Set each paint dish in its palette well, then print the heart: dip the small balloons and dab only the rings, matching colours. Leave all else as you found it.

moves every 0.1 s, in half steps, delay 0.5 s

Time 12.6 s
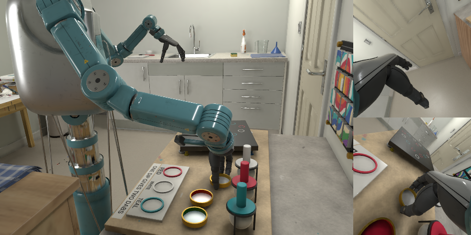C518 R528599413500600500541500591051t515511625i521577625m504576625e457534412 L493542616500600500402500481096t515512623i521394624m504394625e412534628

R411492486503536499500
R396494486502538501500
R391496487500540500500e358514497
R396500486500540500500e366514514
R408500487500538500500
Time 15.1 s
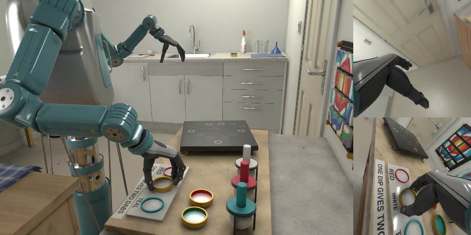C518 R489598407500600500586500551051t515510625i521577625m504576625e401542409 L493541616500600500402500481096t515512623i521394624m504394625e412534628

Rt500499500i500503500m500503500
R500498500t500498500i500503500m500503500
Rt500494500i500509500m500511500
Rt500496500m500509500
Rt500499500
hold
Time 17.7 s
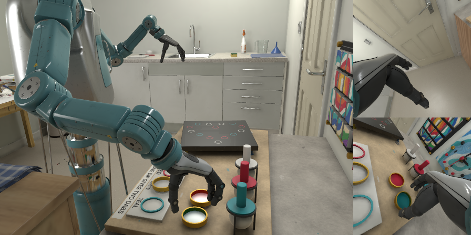C518 R508592375500600500594500535071t515503624i521589625m504590626e425535399 L493542616500600500402500481096t515512623i521394624m504394625e412534628

R500530500
R500524500
R500516500
R500508500
hold
hold
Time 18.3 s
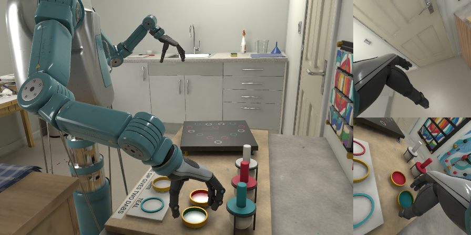C518 R508596376500600500594500535071t515503624i521589625m504590626e426536400 L493542616500600500402500481096t515512623i521394624m504394625e412534628

Rt500505500i500495500m500495500
hold
Ri500495500m500495500
Rt500504500i500495500m500495500
Rt500504500i500495500m500495500
Rt500504500i500495500m500495500
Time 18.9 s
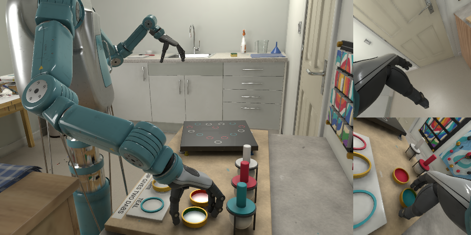C518 R508600376500600500594500535071t515503624i521589625m504590626e428537401 L493541616500600500402500481096t515512623i521394624m504394625e412534628

Rt500504500i500495500m500495500
Rt500499500i500499500m500494500
Rt500503500i500499500m500499500
Rt500509499i500496499m500499499
Rt500515499i500492499m500498499
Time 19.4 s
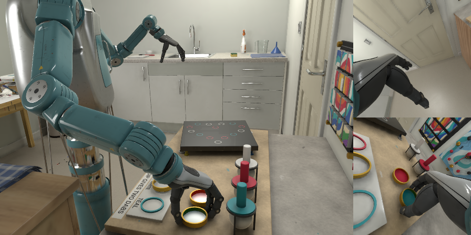C518 R508600376500600500594500535056t515510625i521581625m504582626e428537401 L493542616500600500402500481096t515512623i521394624m504394625e412534628

Rm500496499
Rt501514499i499490499m500494499
hold
hold
R500494500
R500486500
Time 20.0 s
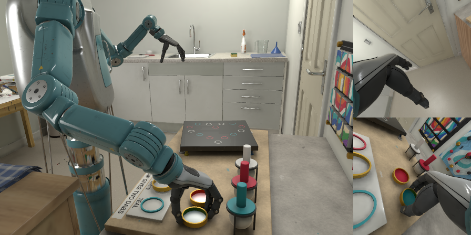C518 R508600376500600500594500535052t515512624i521578625m504579625e428537401 L493542616500600500402500481096t515512623i521394624m504394625e412534628

R500474500
R497468501
R484472506
R466480516
R441488528502500501500
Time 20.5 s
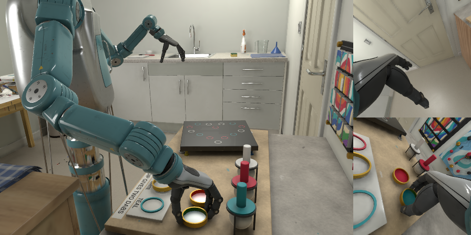C518 R508599376500600500594500535051t515512625i521578625m504578625e427537401 L493542616500600500402500481096t515512623i521394624m504394625e412534628

R421492539
R415496542
R421496539
R441498528
R462500518
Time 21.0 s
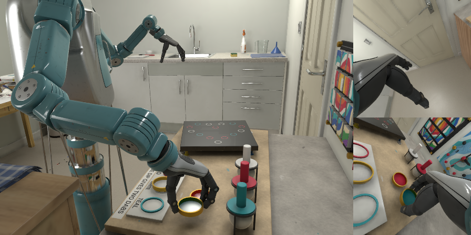C518 R505593377500600500594500535051t515512625i521578625m504578625e421536399 L493542616500600500402500481096t515512623i521394624m504394625e412534628

R482502509
hold
hold
hold
R502510501
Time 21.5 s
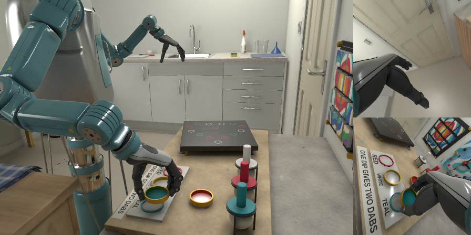C518 R485591387500600500594500535051t515512625i521578625m504578625e399538405 L493542616500600500402500481096t515512623i521394624m504394625e412534628

R501522503
R501528503
R500524500
R501518498
R500512500
hold
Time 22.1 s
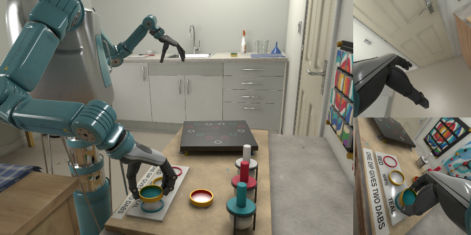C518 R483592388500600500594500535051t515512625i521578625m504578625e397538406 L493541616500600500402500481096t515512623i521394624m504394625e412534628

hold
hold
R500500500t500507500i500496500m500497500
R500498500t500499500i500499500m500499500
Ri500501500m500501500
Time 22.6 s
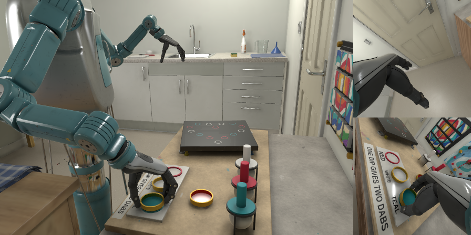C518 R483598388500600500594500535051t515512625i521578625m504578625e399540407 L493541616500600500402500481096t515512623i521394624m504394625e412534628

R500498500t500499500i500502500m500502500
Rt500499500i500503500m500503500
Rt500498500i500503500m500503500
Rt500494500i500508500m500508500
Rt500495500
Rt500497500
hold
R500492500i500501500m501501500
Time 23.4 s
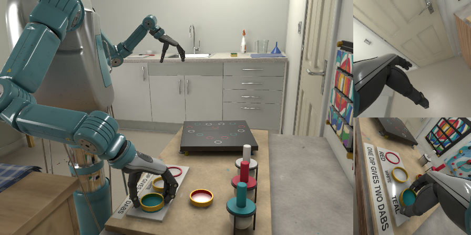C518 R483598388500600500594500535056t515509625i521581626m503581626e398540407 L493542616500600500402500481096t515512623i521394624m504394625e412534628

R500478500
R507472500i500502500m500501500
R519472503500498500500i500501500
R539478507500496500500
R561484509500494500500e552504487
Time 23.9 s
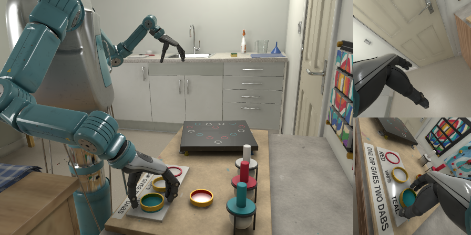C518 R483597388500600500594500535069t515504625i521588626m503588626e398540407 L493542616500600500402500481096t515512623i521394624m504394625e412534628

R576490512500494500500
R582496514500494500500
R580500513500494500500
R574504511
R560506511498496499500
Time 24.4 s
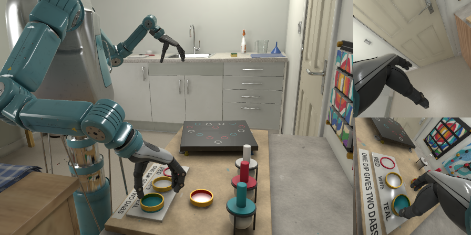C518 R489591389500600500593500537070t515504625i521589626m504589626e401538404 L493541616500600500402500481096t515512623i521394624m504394625e412534628

R541506508498496499500
R522506503500496500500
R509504501
hold
hold
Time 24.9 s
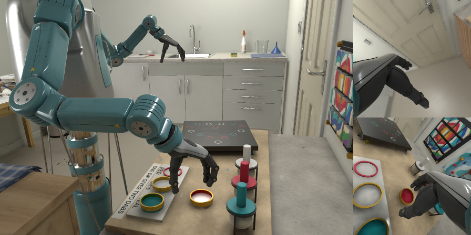C518 R509591392500600500591500541070t515504625i521589626m504589626e420539402 L493541616500600500402500481096t515512623i521394624m504394625e412534628

hold
R500512500
R499524502
R499532502
R500530500
R500524500
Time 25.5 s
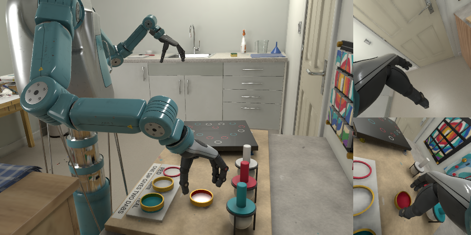C518 R513592393500600500590501543070t515504625i521589626m504589626e426538402 L493541616500600500402500481096t515512623i521394624m504394625e412534628

R500516500
R500508500
hold
hold
Rt500502500i500498500m500497500
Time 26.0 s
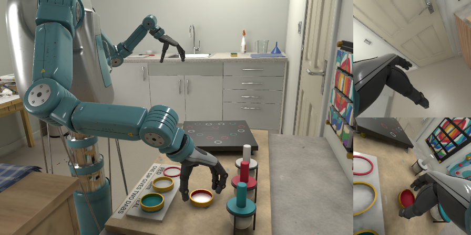C518 R513598393500600500590500543070t515504625i521589626m504589626e427540404 L493542616500600500402500481096t515512623i521394624m504394625e412534628

Rt500504500i500496500m500495500
Ri500496500
Rt500504500i500496500m500495500
Rt500504500i500496500m500495500
Ri500495500m500495500
Rt500504500i500495500m500494500
Rt500504500i500495500m500494500
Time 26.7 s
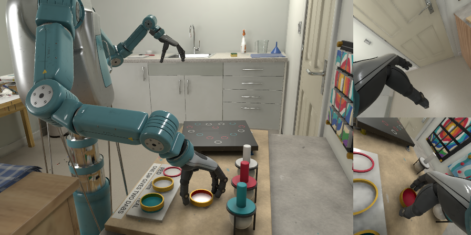C518 R513600393500600500590500543066t515506625i521587626m504587626e427540404 L493542616500600500402500481096t515512623i521394624m504394625e412534628

Rt500499500i500495500m500500499
Rt500502500i500499500m500498499
Rt500509499i500497499m500497499
Rt501515499i500494499m500495499
Ri500493499
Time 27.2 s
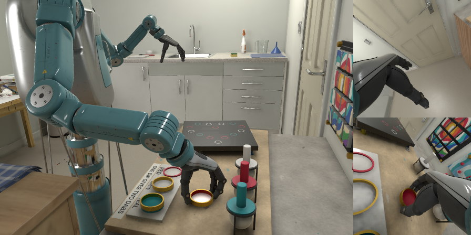C518 R513600393500600500590500543054t515510625i521580626m504579626e427540404 L493542616500600500402500481096t515512623i521394624m504394625e412534628

Rt500514499i500491499m501493499
hold
hold
R500494500
R500486500
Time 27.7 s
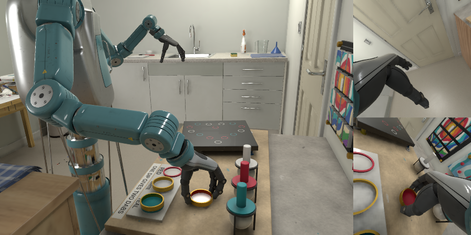C518 R513600393500600500590500543052t515512624i521579625m504578625e427540404 L493542616500600500402500481096t515512623i521394624m504394625e412534628

R500474500
R499468502
R491470513500504500500
R483474529501510498500
R469480554500514500500
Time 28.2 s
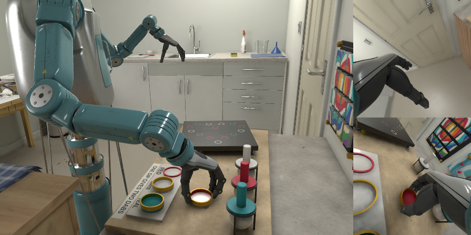C518 R513599393500600500590500543051t515511625i522578625m504578625e427540404 L493542616500600500402500481096t515512623i521394624m504394625e412534628

R457486575500516500500
R450492589500516500500e432528541
R448496593502516501500t501514498i499492499e435532551
R452500586502516501500
R459504576500516500500
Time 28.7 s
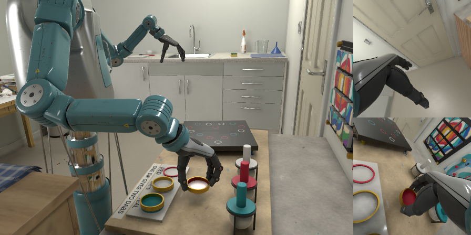C518 R511592397500600500592500539051t515511625i522578625m504578625e422540403 L493542616500600500402500481096t515512623i521394624m504394625e412534628

R471506555501514498500
R481506536500512500500
R491506518502506501500
hold
hold
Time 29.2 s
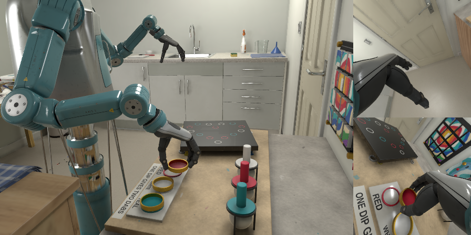C518 R498590419500600500597500525051t515511624i521578625m504578625e406546413 L493542616500600500402500481096t515512623i521394624m504394625e412534628

hold
R501510498
R501522498
R500526500
R500524500
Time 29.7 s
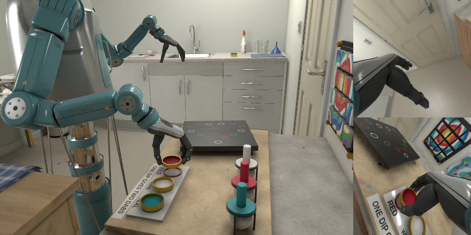C518 R495592426500600500598500518051t516511624i521578625m504578625e400549420 L493541616500600500402500481096t515512623i521394624m504394625e412534628

R502518501
R502512501
R500506500
hold
hold
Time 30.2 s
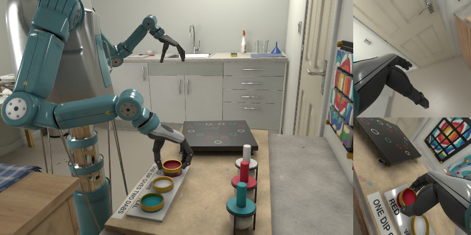C518 R495596426500600500598500518051t516511624i521578625m504578625e400550421 L493542616500600500402500481096t515512623i521394624m504394625e412534628

R500498500t500507500i500496500m500497500
Rt500499500i500499500m500499500
R500498500i500501500m500501500
R500498500t500499500i500502500m500502500
Rt500499500i500503500m500503500
R500498500t500498500i500503500m500503500
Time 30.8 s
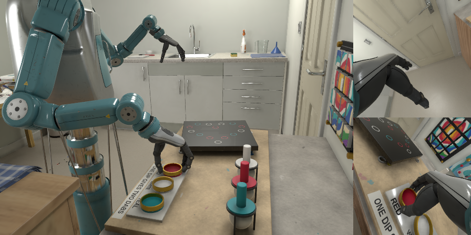C518 R495598426500600500598500518051t516512624i521578625m504578625e400550421 L493542616500600500402500481096t515512623i521394624m504394625e412534628

Rt500494500i500508500m500509500
Rt500496500
hold
hold
R500486500
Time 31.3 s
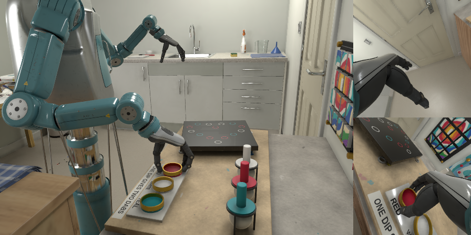C518 R495597426500600500598500518056t515509624i521581625m504580626e400550421 L493542616500600500402500481096t515512623i521394624m504394625e412534628

R503472499t500504500i500497500m500497500
R515464496t500510500i500492500m500492500
R532462492500502500500t500513500i500488500m500488500
R555458489500504500500t500512500i500488500m500488500
R576454483500504500500t500510500i500489500m500489499
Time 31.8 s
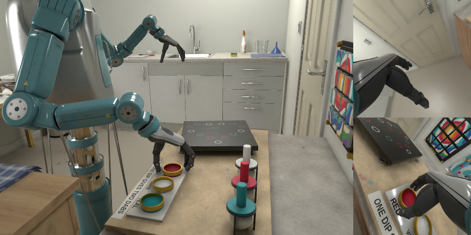C518 R495597426500600500598500518069t515505624i521588625m504589626e400550421 L493542616500600500402500481096t515512623i521394624m504394625e412534628

R587448481500504500500t500502500i500495500m500494499e595498484
R587446481500504500500t500502500i500497500m500496500
R584444482498504499500t500499500m500500501
R584446482498504499500t500504499i500496499m500499499
R588450479500504500500t500502500i500499500m500499500
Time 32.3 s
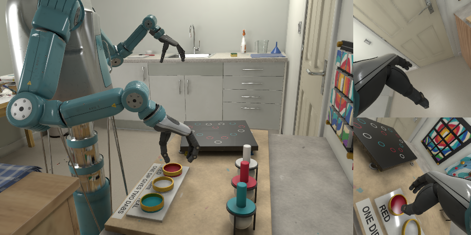C518 R501588425500600500599500517045t516517624i521577626m504577626e407550418 L493541616500600500402500481096t515512623i521394624m504394625e412534628

R590458480500504500500t500502500i500498500m500498500
R584472482t500505499i500497499m500497499
R576488483499504497500t499501500i500501500m500501500
R557508487m500501500
R536522493
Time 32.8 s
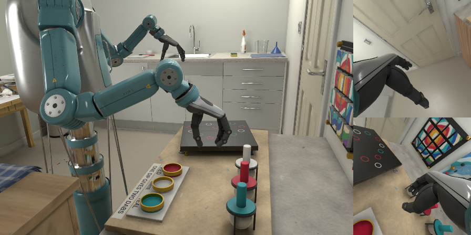C518 R523574420500600500599500514034t516521624i521570625m504571625e432547414 L493542616500600500402500481096t515512623i521394624m504394625e412534628

R516520498500502500500
hold
R500502500
hold
hold
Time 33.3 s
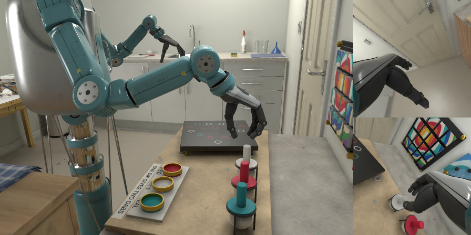C518 R544569415500600500599500510030t515524624i521569625m504570625e451540414 L493542616500600500402500481096t515512623i521394624m504394625e412534628

R500512500
R500526500
R500542500
R500552500
R500550500
R500540500
